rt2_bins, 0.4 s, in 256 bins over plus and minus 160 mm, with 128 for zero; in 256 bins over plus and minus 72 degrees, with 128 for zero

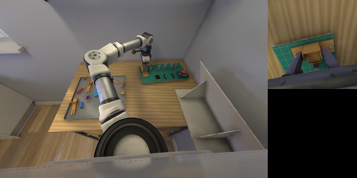R 824 -121 72, 0 0 -100, 100 8 0, 53. Base. Head -3 54. Camera 242 -4 571, 58 -3 -81, -6 -100 0

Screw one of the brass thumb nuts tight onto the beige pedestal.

0 125 129 148 128 128 128 132 128 128 128 128 128
